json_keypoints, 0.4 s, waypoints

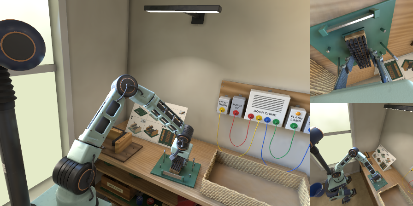R 540 -242 827, 44 15 -89, -2 99 15, 53. Base. Camera -382 -436 1481, 88 35 -32, 39 -92 8
{"arm": {"points": [487.3, -259.6, 932.9, 540.8, -278.3, 820.9, 539.5, -206.0, 832.2]}, "base": [0.0, 0.0, 0.000]}

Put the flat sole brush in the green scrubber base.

{"arm": {"points": [488.2, -249.7, 930.4, 540.7, -273.6, 820.6, 539.8, -211.0, 824.4]}, "base": [-0.1, 0.0, 0.000]}
